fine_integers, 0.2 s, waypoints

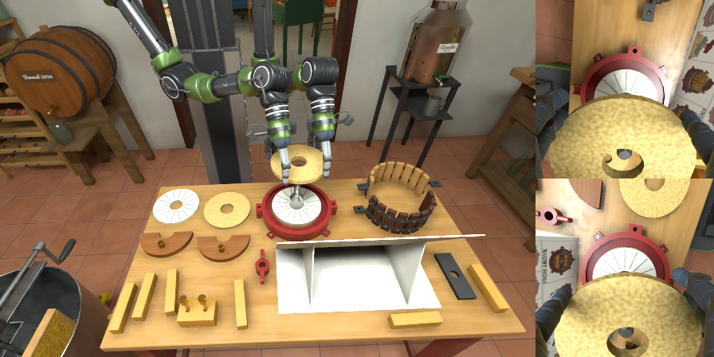R 458 240 235, 0 -3 -100, -97 -26 1, 109, tips 0 -64 146, 12 56 148, -12 68 146. L 435 365 235, -1 3 -100, 100 8 -1, 113, tips 0 66 145, 12 -64 146, -12 -65 146. Base. Camera 1039 206 730, -73 0 -68, 4 100 -3
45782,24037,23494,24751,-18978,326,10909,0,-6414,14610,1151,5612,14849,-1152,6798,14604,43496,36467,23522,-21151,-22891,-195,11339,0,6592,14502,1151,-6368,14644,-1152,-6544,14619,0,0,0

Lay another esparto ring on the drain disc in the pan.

45726,24230,18365,24812,-18951,293,9614,0,-6117,14670,1152,5930,14799,-1151,5862,14818,43619,36294,18350,-21239,-22882,-162,9898,0,5653,14747,1151,-6369,14587,-1151,-4817,14873,-11,-5,0
